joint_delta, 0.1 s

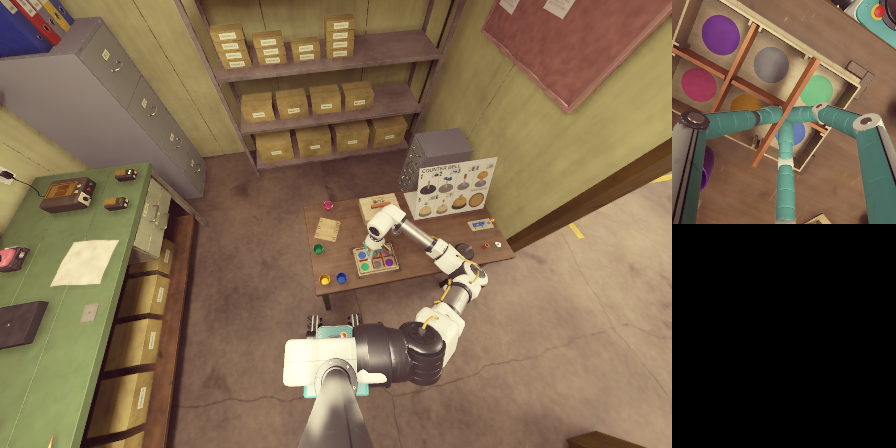R joints 48 49 -56 107 -114 100 130, 427 -190 890, -6 -1 -100, -16 99 0, 0, tips 0 -7 199, 5 4 198, -4 4 199. Torso joints 433. Base. Camera 47 -11 1940, 47 -1 -88, -3 -100 0

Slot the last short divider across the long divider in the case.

R498499499495498497502514t500517493i482488491m519487491 B500500500
